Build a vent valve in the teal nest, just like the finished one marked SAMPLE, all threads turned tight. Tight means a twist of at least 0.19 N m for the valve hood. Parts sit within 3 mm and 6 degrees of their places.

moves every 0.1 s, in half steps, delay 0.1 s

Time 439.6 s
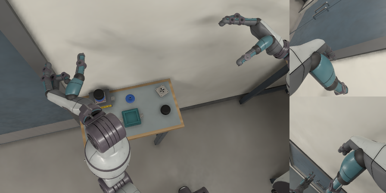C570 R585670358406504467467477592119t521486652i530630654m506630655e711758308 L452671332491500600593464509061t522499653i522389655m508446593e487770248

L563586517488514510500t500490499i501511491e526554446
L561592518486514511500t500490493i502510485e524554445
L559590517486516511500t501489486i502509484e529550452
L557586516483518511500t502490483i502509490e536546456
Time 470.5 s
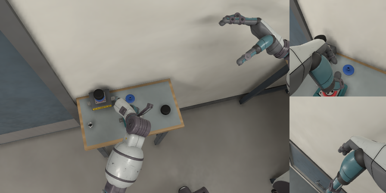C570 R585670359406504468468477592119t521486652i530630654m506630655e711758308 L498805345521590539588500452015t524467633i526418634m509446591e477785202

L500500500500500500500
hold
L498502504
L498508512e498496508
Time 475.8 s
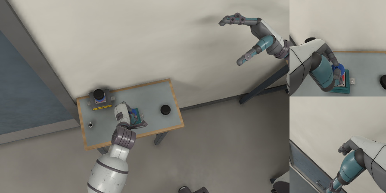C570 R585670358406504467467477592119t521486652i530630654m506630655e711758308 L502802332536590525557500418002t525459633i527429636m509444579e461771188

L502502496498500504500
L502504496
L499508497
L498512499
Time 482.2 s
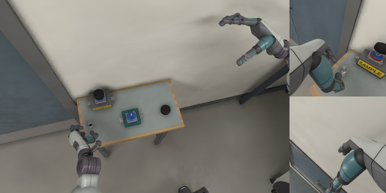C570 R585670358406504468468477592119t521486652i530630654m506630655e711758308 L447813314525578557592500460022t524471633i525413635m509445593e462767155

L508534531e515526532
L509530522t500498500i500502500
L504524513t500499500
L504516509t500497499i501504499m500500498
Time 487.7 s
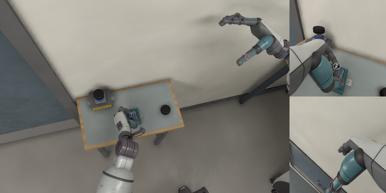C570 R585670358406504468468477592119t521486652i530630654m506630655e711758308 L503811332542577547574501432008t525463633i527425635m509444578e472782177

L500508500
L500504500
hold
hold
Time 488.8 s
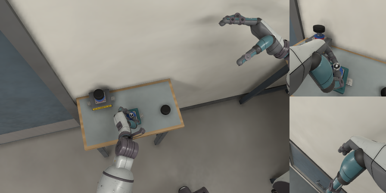C570 R585670358406504467467477592119t521486652i530630654m506630655e711758308 L503812332542577547574501432011t525465633i526423635m509444578e472782176

Lt500507500i499491499m500501506
Lt500504500i499493500m500502509
Lt500499500i500497501m500502509
L498496499t500501500i500497500m500500508
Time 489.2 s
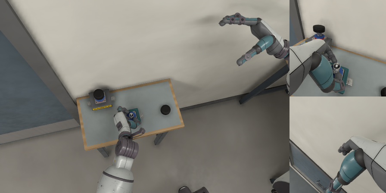C570 R585670358406504467467477592119t521486652i530630654m506630655e711758308 L503812332542577547574501432020t524471633i525415635m509446587e472782176

L494490495t500505500i499494500
L488478485t499508503i498491502m500499504
L482466475496502503500
L484452469495506506500
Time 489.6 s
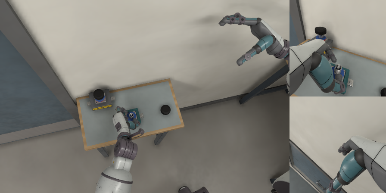C570 R585670358406504467467477592119t521486652i530630654m506630655e711758308 L501809330542578547574501432029t524476635i524408636m509446592e471781175

L495440470492510511500t500501500
L515444481490512515500
L537452494486514518500e475476539
L559468508484516521500e486488565
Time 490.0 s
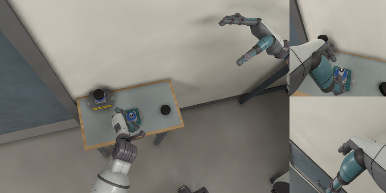C570 R585670358406504467467477592119t521486652i530630654m506630655e711758308 L501798324538584539569503427032t524478636i524406637m509446593e464774174

L571476519483520525500
L577490524481522524500
L576492528480520526500
L575498530480520526500
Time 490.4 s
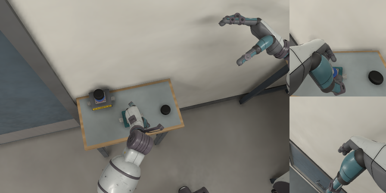C570 R585670358406504467467477592119t521486652i530630654m506630655e711758308 L518794328525594522556504417032t524478636i524406637m509446593e464774196

L576500532482520527500e522500609
L580502533483522525500
L585502535483522525500
L585502535484518523500
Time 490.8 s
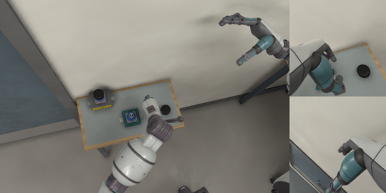C570 R585670358406504467467477592119t521486652i530630654m506630655e711758308 L531795333511599508543503410032t524478636i524406637m509446593e468774213

L583500532486514518500e549496597
L565498522493508510500e536496569
L540496514
L518496505500500500500
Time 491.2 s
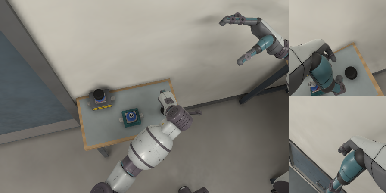C570 R585670359406504467467477592119t521486652i530630654m506630655e711758308 L546795339500600500536500407032t524478636i524406637m509446593e478773233

hold
hold
hold
hold
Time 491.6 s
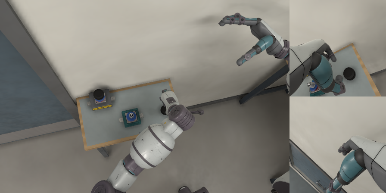C570 R585670358406504467467477592119t521486652i530630654m506630655e711758308 L548795339500600500536500407032t524478636i524406637m509446593e480774235

Lt500501502i500498503m500500501
Lt501507509i501490511m499498516
Lt500520516i502477516m498481543
Lt500529515i506470512m499444557
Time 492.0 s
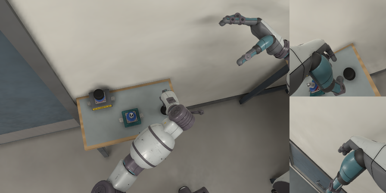C570 R585670358406504467468477592119t521486652i530630654m506630655e711758308 L548795339500600500536500407046t525486645i524394649m508444611e480774235

Lt498526508i506480506m501430544
Lt498516501i507492502m502443519
Lt498507498i505497500m502472502
Li503497499m501490499
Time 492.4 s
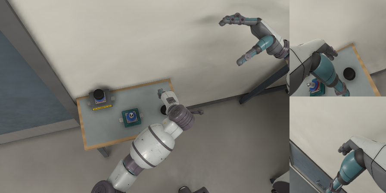C570 R585670358406504467468477592119t521486652i530630654m506630655e711758308 L548795339500600500536500407117t522512653i531374655m508375655e480774235

Lt499499500i501499499m500499499
L502504501t499495501i500506501m500504500
L501508503t500492501i501507500m500508500
L502516505t500490501i501507499m500510500
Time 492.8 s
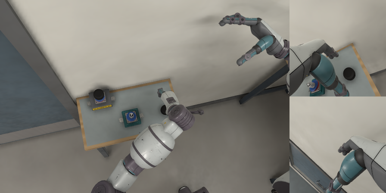C570 R585670358406504467468477592119t521486652i530630654m506630655e711758308 L548795339500600500536500407111t521508653i533379656m509375654e480774234

L503522506t500489500m500511500
L504532509t500489500i500505499m500511500
L504538509t500489500i500507500m500511500
L502544510t500489500i500509500m500511500
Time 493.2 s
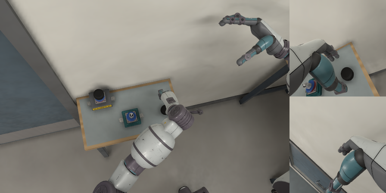C570 R585670358406504468468477592119t521486652i530630654m506630655e711758308 L548802341500600499536499407087t521495653i534387655m509389654e482776234

L501544507t500490500i500511500m500511500
L500540504t500497500i500509500m500505500e502506492
L501532503t500497500i500504500m500504500
L501526503502500501500t500501500i500499500m500501500
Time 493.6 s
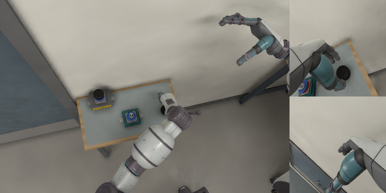C570 R585670358406504468468477592119t521486652i530630654m506630655e711758308 L549809342500600500536499407069t521487653i534398655m509398654e483778232

L502526501t500496500i500501500m500503500
L500524500t500499500m500501500
L500520500t500498500i500501500m500501500
L500518500t500492499i500504499m500503499
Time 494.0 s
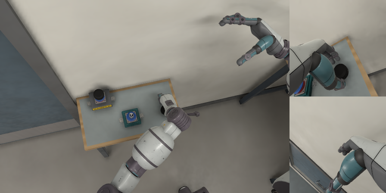C570 R585670358406504468468477592119t521486652i530630654m506630655e711758308 L549814343500600500536500407065t522485653i534398655m509400655e483779231

L500514500t500499500i500501500m500499500
L500512500t500501500m500499500
L500508500
L500506500
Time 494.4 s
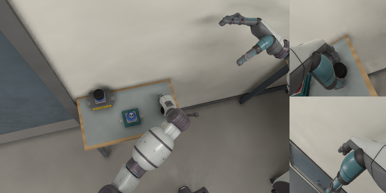C570 R585670358406504468468477592119t521486652i530630654m506630655e711758308 L549817343500600500536500407063t521483653i534400655m509400654e484780230

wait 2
Lt500498500i500502500m500502500
Lt500495500i500505500m500505500
hold
Lt500495500i500505500m500505500
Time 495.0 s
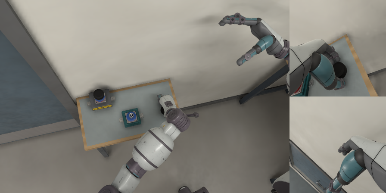C570 R585670358406504467468477592119t521486652i530630654m506630655e711758308 L549818343500600500536500407061t521483653i534401655m509401654e484780229

Lt500496500i500506500m500505500
Li500506500m500505500
Lt500496500i500506500m500505500
Lt500496500i500506500m500505500
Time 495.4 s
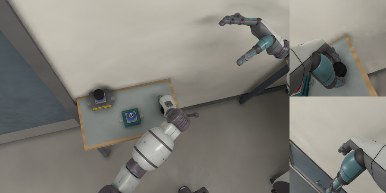C570 R585670358406504467468477592119t521486652i530630654m506630655e711758308 L549818343500600500536500407049t522478653i534408655m509408654e484780229

Lt500501500i500501500m500505500
Lt500496499i500503499m500501499
Lt501489499i499505499m500503499
Lt501482497i499508498m500505498
